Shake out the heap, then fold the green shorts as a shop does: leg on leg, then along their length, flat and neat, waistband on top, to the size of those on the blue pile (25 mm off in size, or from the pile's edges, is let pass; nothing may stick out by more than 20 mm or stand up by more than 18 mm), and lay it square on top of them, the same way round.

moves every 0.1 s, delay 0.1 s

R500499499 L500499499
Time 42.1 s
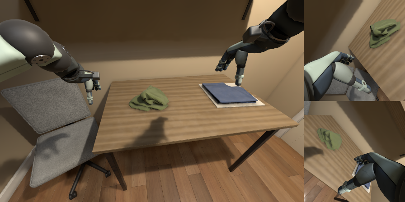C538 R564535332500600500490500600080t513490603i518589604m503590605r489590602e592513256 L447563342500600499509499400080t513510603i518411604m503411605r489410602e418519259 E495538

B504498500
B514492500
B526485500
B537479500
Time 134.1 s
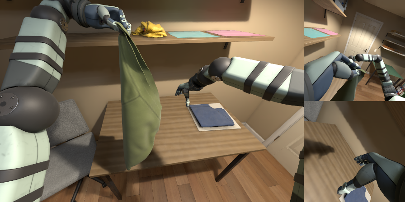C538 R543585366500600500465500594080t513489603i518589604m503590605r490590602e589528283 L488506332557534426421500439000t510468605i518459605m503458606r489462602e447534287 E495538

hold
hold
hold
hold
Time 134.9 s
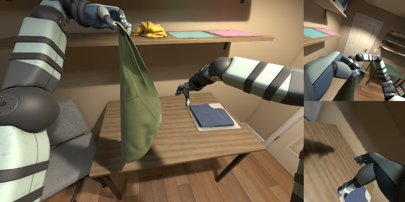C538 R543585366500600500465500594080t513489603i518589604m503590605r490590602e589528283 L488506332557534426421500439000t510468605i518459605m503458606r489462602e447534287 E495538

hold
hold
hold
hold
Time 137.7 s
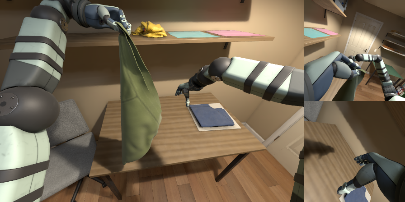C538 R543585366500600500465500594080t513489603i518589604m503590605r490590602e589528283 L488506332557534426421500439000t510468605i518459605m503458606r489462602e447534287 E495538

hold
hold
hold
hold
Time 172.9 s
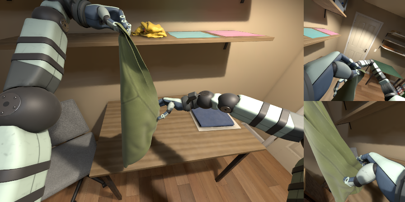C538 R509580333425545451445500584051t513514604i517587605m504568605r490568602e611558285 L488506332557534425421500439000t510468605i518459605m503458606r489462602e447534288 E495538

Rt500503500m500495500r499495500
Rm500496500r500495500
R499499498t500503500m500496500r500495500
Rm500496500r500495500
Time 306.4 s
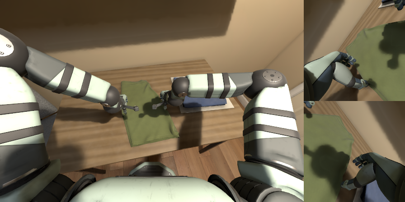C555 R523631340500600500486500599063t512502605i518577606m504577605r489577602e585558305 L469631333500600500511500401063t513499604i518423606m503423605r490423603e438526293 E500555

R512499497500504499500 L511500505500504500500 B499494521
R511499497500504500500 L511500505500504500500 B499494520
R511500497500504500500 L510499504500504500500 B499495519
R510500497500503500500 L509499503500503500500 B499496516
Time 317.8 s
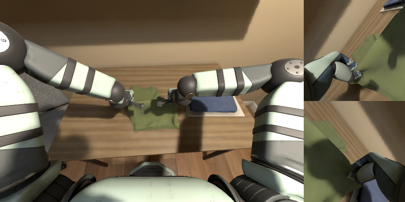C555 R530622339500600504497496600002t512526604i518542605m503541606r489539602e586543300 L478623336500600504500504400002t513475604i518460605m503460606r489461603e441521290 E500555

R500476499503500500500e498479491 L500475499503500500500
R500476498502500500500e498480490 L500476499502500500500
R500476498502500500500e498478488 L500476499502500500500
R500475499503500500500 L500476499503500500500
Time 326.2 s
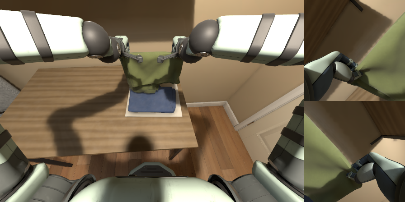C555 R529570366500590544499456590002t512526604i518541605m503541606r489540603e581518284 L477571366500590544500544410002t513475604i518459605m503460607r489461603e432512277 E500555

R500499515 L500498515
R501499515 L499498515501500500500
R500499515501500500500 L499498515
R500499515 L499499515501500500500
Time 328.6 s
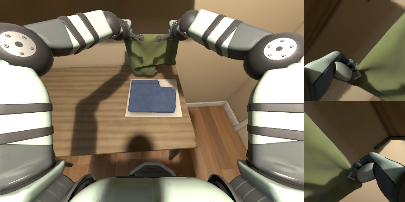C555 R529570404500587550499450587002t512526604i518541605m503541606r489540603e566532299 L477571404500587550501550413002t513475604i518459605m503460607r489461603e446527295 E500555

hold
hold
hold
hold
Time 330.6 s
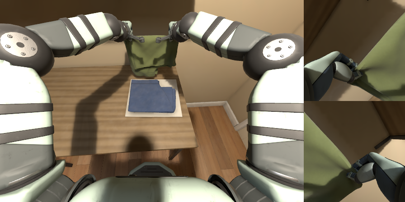C555 R529573404500587550499450587002t512526604i518541605m503541606r489540603e567532299 L477574403500587550501550413002t513475604i518459605m503460607r489461603e445528296 E500555

R501513497 L500513496e496508505
R500513495 L500513495
R500513495501500501500 L499513495
R501513495 L499512495
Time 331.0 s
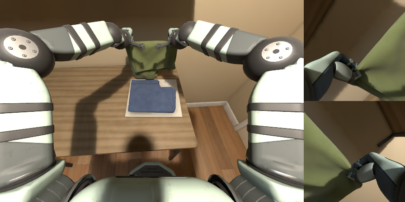C555 R528579403500586550500450586002t512526604i518541605m503541606r489540603e568534300 L477580402500587550501550413002t513475604i518459605m503460607r489461603e443530297 E500555

R501512494 L500512494
R501511494 L500511494501500501500
R501511493501500500500 L500511493
R500511492 L500511492501500500500
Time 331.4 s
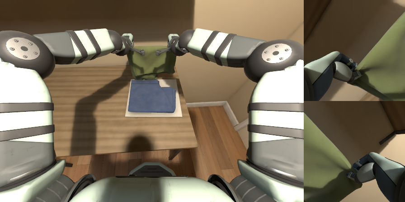C555 R529585401499586551500449586002t512526604i518541605m503541606r489540603e570536301 L477586400499586551500551414002t513475604i518459605m503460607r489461603e443531298 E500555

R500512490 L499511490
R500511490501500500500 L499511489501500500500
R501511489 L500511489
R501511489 L500511488
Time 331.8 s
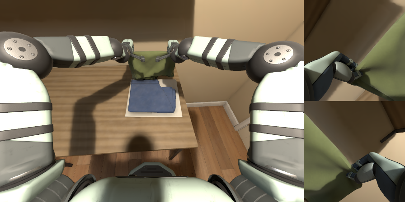C555 R529591397499586552500448586002t512526604i518541605m503541606r489540603e572536301 L477591396499586552500552414002t513475604i518459605m503460607r489461603e441531298 E500555

R500510488501500500500 L500511488501500500500
R500510488e506506501 L499510487
R501509488 L499509487
R500509488501500500500 L500508488501500500500
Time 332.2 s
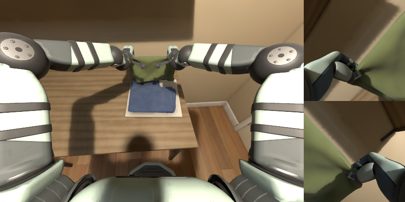C555 R529595392499585552500448585002t512526604i518541605m503541606r489540603e575537301 L477596391499585552500552415002t513475604i518459605m503460607r489461603e439531297 E500555

R500508488 L500509488
R500508488 L500509487
R500508488 L500508487
R500508487501500500500 L500507487501500500500
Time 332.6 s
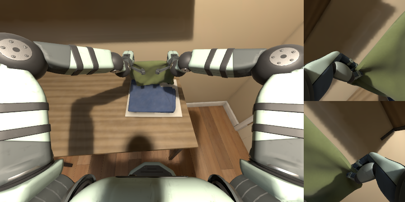C555 R529599388499585553500447585002t512526604i518541605m503541606r489540603e576538301 L477600386499585553500553415002t513475604i518459605m503460607r489461603e438531297 E500555

R500508487 L500507487
R500507487 L500507487
R500506487 L500507486
R500506486501500500500 L500507485
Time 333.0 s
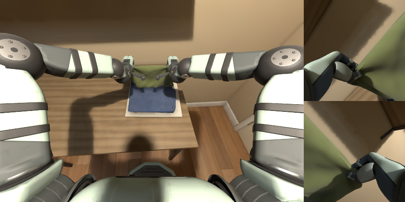C555 R529603383499584554500446584002t512526604i518541605m503541606r489540603e577538300 L477604381499584554500554416002t513475604i518459605m503460607r489461603e437531297 E500555

R500506486 L500506485501500500500
R501506486 L500505486e496504502
R500504488 L500504488
R500503491 L499503491
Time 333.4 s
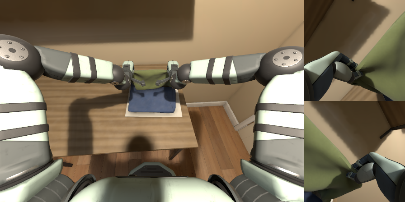C555 R529606377499584554500446584002t512526604i518541605m503541606r489540603e578539301 L477607376499584554501554416002t513475604i518459605m503460607r489461603e436532298 E500555

R500501495 L500501495
hold
hold
hold
hold
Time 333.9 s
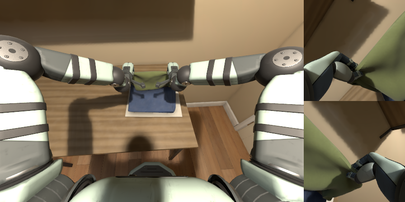C555 R529607376499584554500446584002t512526604i518541605m503541606r489540603e578539300 L477607375499584554500554416002t513475604i518459605m503460607r489461603e436532298 E500555

hold
L500499498e491508502
Le479519504
Le474526505
L498499499e475527504
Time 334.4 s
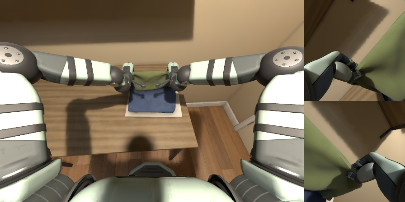C555 R529606376499584554500446584002t512526604i518541605m503541606r489540603e578539300 L477607375499584554500554416002t513475604i518459605m503460607r489461603e429539299 E500555

Le478527503
Le480529502
L500499499e482530502
L499499499e484530501
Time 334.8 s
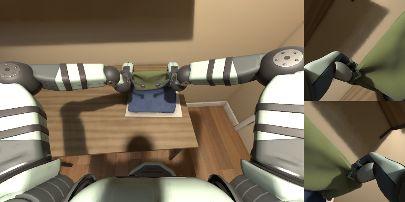C555 R529606376499584554500446584002t512526604i518541605m503541606r489540603e578539300 L477607375499584554500554416002t513474604i519459605m503460607r489461603e420551300 E500555

Le487529500
R500500498 L500500498e490526499
R501501495 L500501496e494516499
R501504492501500499500 L501504492501500500500
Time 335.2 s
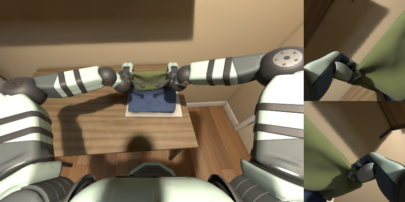C555 R529607376499584554500446584002t512526604i518541605m503541606r489540603e578539300 L477608374500584554500554416002t513474604i519459605m503460607r489461603e415561299 E500555

R502507490 L501507489
R502509488 L501509487
R501510487 L501509487
R501510487501500500500 L501509487501500500500
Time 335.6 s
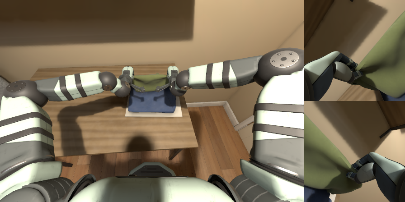C555 R529611371500584555500445584002t512526604i518541605m503541606r489540603e578540301 L477611370499584555500555416002t513474604i519459605m503460607r489461603e414563299 E500555

R501509487 L501510486
R501510487 L501510486
R501510487 L501510487
R501510486e502511504 L501510486
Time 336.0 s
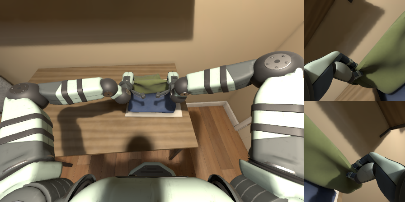C555 R529615366500583555499445583002t512526604i518541605m503541606r489540603e578543303 L477616365499583556500556417002t513474604i519459605m503460607r489461603e414566299 E500555

R501509487501500500500 L501509486501500500500
R501509487 L501509486
R500510487 L501510486
R500510487 L501510486
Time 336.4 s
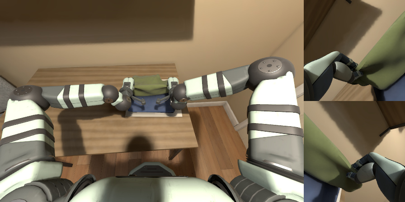C555 R530620361500583556499444583002t512526604i518541605m503541606r489540603e578548304 L478620359499583556500556417002t513474604i519459605m503460607r489461603e413569299 E500555

R500510486501500499500 L500510487
R500509487 L501510486
R500509486 L501509486501500500500
R500509486 L501509486
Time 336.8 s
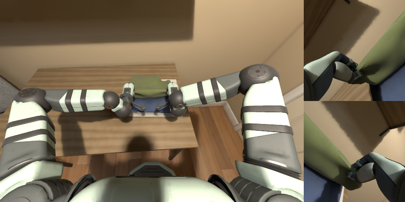C555 R530624356500582557499443582002t512526604i518541605m503541606r489540603e578556307 L478625354499582557500557418002t513474604i519459605m503460607r489461603e413571299 E500555

R498510486500499501500e507531503 L501509487
R498511486e524553496 L501510487e504496502
R501510486501501500500e531562489 L501509487501500500500e506489505
R504508487e522547487 L502507487e507494505
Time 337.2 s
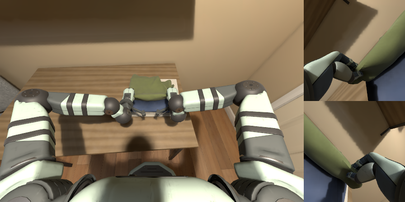C555 R530629351500582557499443582002t512526604i518541605m503541606r489540603e587578304 L478630349499582558501558418002t513474604i519459605m503460607r489461603e414571299 E500555

R501507488e511525492 L501508488e505502503
R498504491e505510496 L499505492e503501502
R498500494e501502499 L499502496e501500501
Re499498501 Le501500501
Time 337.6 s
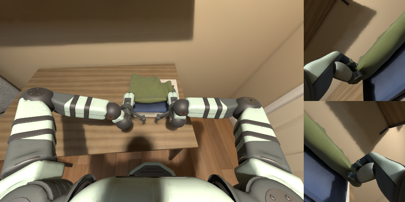C555 R530632349500582557500443582002t512526604i518541605m503541606r489540603e590586302 L478632346499582558500558418002t513474604i519459605m503460607r489461603e415572300 E500555

hold
hold
hold
R499499496501500500500 L500499497
R500500494 L501500495501500500500
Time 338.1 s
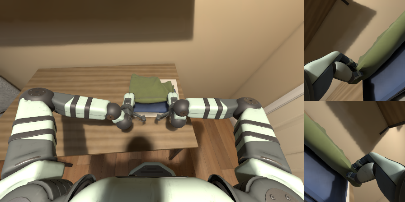C555 R530632348500582557500443582002t512526604i518541605m503541606r489540603e591587301 L478632346499582558500558418002t513474604i519459605m503460607r489461603e415572300 E500555

R501501492501500500500e505501498 L502502493
R501502490 L503502491501500500500
R500502489502499500500 L503503490
R500502489e502500499 L502503490501500500500
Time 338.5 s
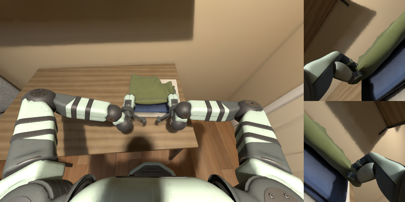C555 R530633346500581559499441581002t512526604i518541605m503541606r489540603e593589299 L479633343499581559500559419002t513474604i519459605m503460607r489461603e416575300 E500555

R500502490501500500500e503499499 L501503491
R500502490501500500500 L501503491502500499500
R500503490502500500500 L501503491
R500503490503500500500 L501503491502500500500
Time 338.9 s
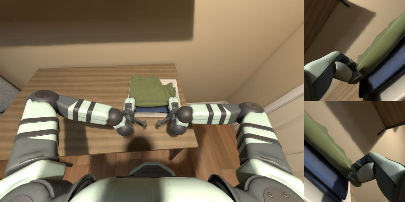C555 R531634342500580560499440580002t512526604i518541605m503541606r489540603e594590298 L479635340500580560501560420002t513474604i519459605m503460607r489461603e418575301 E500555

R499503490503500500500 L500503490503500500500
R499503490503500500500 L500503490503500500500
R500503491 L500503492502500500500
R500502494502500500500 L500502494502500500500
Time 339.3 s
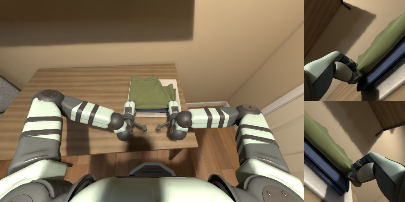C555 R531636338500577564499436577002t512526604i518541605m503541606r489540603e594593298 L479637336500578563501563422002t513474604i519459605m503460607r489461603e420577302 E500555

hold
R500500498
hold
R500499498
hold
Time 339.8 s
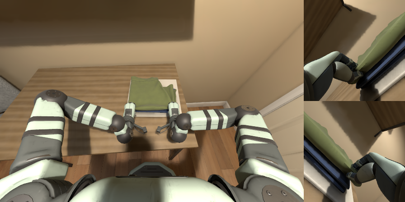C555 R531636337500576565499435576002t512526604i518541605m503541606r489540603e593593298 L479637336500577564501564423002t513474604i519459605m503460607r489461603e421577303 E500555

hold
R500500498 L500500498
L500500497
R500500497499500501500 L500500496500500501500
L500500496
